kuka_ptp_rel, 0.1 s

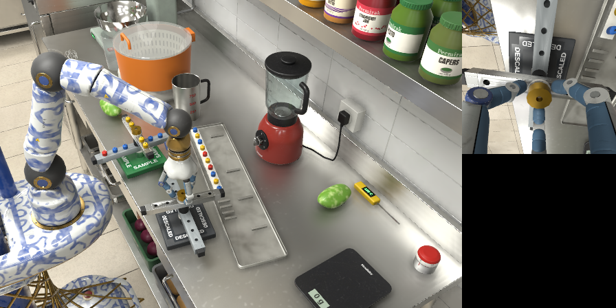R joints 21 10 -17 107 3 63 -7, 381 -235 143, 0 -1 -100, 84 -54 0, 40, tips 0 -27 146, 24 14 146, -24 14 146. Torso joints 522. Base. Camera 27 -1113 1107, 38 65 -65, 87 -49 2

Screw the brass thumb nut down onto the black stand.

PTP_REL {A1 1.07, A2 -0.26, A3 1.21, A4 0.22, A5 -0.22, A6 -0.16, A7 -11.75}
GRIP(39.7)
